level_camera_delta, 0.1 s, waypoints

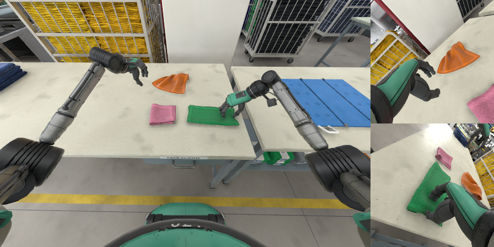R 223 465 416, -1 100 0, -100 -1 8, 34, tips 15 24 124, 24 73 125, 6 72 125, -10 41 63, -21 40 57. L -208 343 542, 5 97 25, -17 25 -95, 42, tips 15 -18 124, 24 -75 125, 6 -75 125, -10 -40 66, -22 -39 59. Base. Head 0 45. Camera 1282, 0 79 61, 100 0 0

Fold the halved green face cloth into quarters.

R501503500500502500473t502523493i499488498m500488497r500500498l500500498 L501501501499500500501t500500500i500500500m500499500r500500500l501499499 B500500500 E501497
